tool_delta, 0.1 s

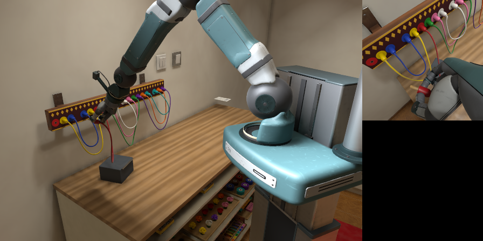R -329 378 920, -67 66 -33, 7 50 86, 3, tips 18 34 106, 19 58 108, 7 45 63. Base. Camera 1506, 0 37 93, 100 0 0

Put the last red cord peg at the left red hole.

R551489530501509530497t500509495i502489494m500500500 B500500500
